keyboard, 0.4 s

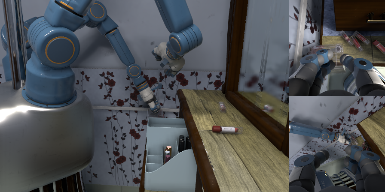R 77 99 884, -18 40 90, 74 66 -15, 33, tips 0 -28 116, 15 27 117, -16 27 117. L 60 357 1149, 50 86 0, 0 0 -100, 11, tips 0 18 116, 15 -17 117, -15 -15 117. Camera 473, 0 25 97, 100 -2 0

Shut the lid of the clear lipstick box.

L> d2 f18 w1 middle 0 -2 1
